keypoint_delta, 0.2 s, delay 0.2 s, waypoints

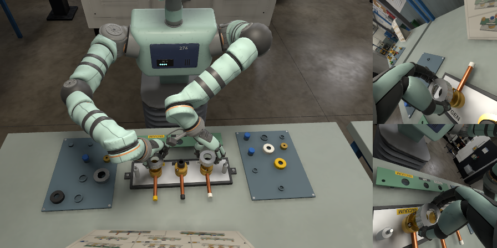R -81 674 440, 0 100 0, 70 0 72, 46, tips 13 9 105, 20 67 106, 5 67 105. L 82 675 450, 0 100 1, -96 0 28, 45, tips 13 -11 104, 20 -69 105, 6 -69 106. Base. Camera 771, 2 75 66, 100 -2 0

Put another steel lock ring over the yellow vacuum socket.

R500499500510501511489501489t501518498i499491499m500491498 L501501501514500495487499503t501480496i499509499m500509499 B500501500
